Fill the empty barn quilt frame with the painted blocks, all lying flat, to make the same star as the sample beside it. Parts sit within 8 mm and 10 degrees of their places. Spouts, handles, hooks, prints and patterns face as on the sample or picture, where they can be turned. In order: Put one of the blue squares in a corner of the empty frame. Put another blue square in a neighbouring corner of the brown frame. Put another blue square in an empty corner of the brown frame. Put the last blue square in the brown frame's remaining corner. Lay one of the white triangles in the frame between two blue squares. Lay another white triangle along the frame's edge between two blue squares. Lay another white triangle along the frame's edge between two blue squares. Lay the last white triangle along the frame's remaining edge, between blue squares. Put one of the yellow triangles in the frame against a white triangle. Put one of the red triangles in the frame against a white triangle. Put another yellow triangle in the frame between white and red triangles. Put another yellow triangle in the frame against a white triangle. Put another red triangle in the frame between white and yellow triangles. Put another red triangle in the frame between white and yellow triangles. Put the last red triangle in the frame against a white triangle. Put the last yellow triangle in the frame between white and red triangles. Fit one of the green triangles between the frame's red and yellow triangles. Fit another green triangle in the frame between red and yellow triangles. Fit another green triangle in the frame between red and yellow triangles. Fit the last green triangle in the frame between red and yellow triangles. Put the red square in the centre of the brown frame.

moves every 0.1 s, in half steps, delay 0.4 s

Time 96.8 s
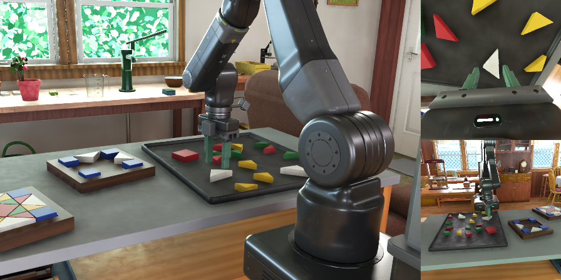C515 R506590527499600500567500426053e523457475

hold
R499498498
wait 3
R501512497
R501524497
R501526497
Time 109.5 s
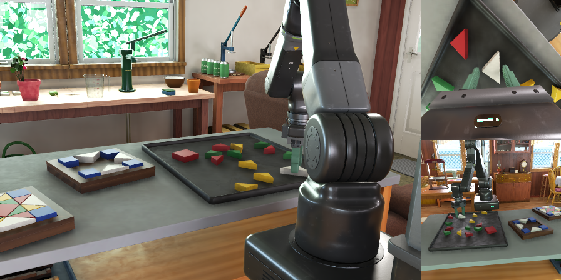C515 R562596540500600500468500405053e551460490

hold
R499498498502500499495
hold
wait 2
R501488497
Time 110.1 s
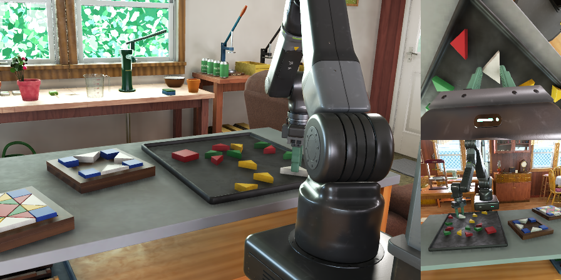C515 R562596540500600500468500405040e551460490

R499474498
R492458497500504500500
R482450495498506501500
R458452494500506500500
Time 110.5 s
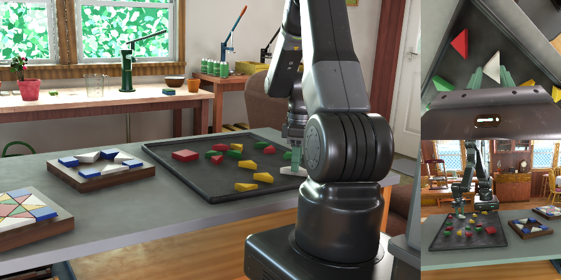C515 R562596540500600500468500405040e551460490

R431462491500508500500
R409476488500510500500
R398488488501510502500
R394496488501510502500
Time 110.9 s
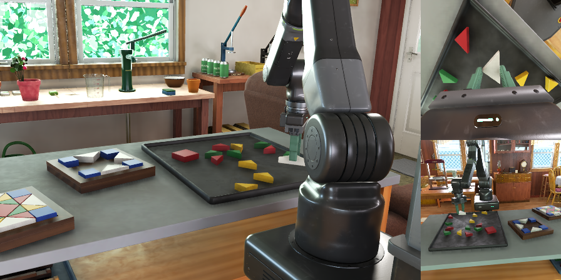C515 R559587540500600500465500406040e551456484

R394498488500510500500
R396500487500510500500
R396500487499508503500
R396500487499508503500
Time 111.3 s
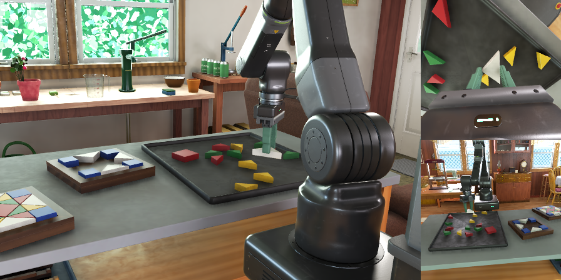C515 R539582537500600500459500409040e543453477

R396498487501510502500
R396498487501510502500
R396500487500510500500
R397500489500510500500
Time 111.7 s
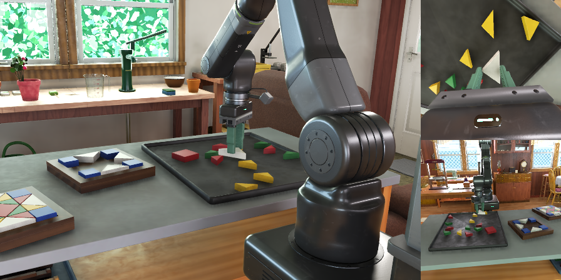C515 R515582535500600500452500412040e532454475

R397498489501508502500
R398498488499508503500
R398498488498510501500
R397498489500510500500
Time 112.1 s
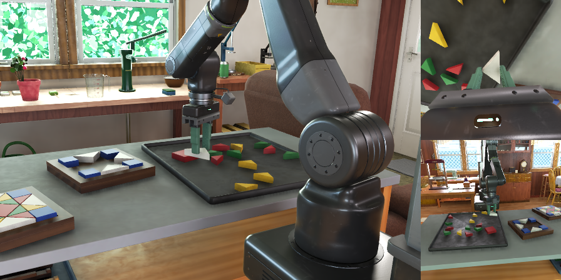C515 R492582532501600500445500416040e521457473

R396498487501510502500
R398500488501510502500
R398498488501510502500
R397498489501508502500
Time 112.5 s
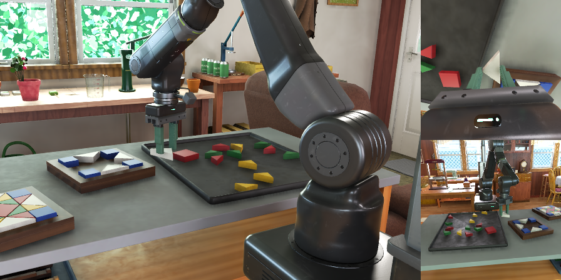C515 R469582530501600500440500420040e509462472

R397498489500508500500
R398500488500510500500
R401502489501510502500
R415506491501510502500
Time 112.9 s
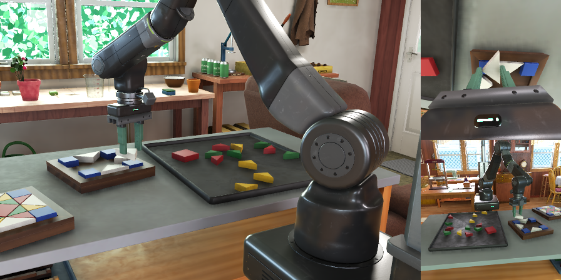C515 R446582527500600500434500425040e498469471

R433510492499510503500
R458512494499508503500
R479514496500506500500
R493510499
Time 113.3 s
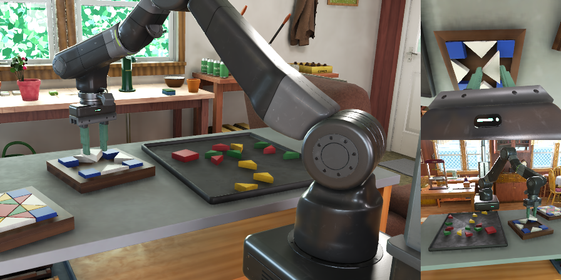C515 R423583525501600500428501430040e485480470

R497502499501502502500
hold
hold
hold
